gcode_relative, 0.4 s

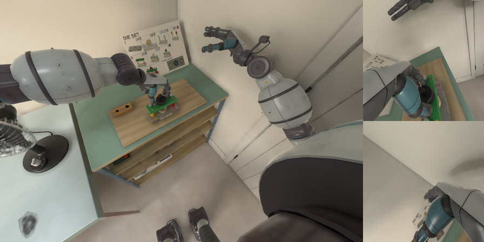R 679 -373 366, 56 83 -1, 83 -56 6, 119, tips 21 -14 152, 30 130 154, 6 130 155. L 651 -119 140, 1 0 -100, -43 90 0, 61, tips 21 -17 153, 30 -98 155, 6 -99 155. Base. Camera 167 -28 654, 50 -22 -84, -40 -92 0

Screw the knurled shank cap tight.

T2 G91 G1 X0.2 Y-0.8 Z-1.9 A-0.2 B0.6 C29.4 S60.9
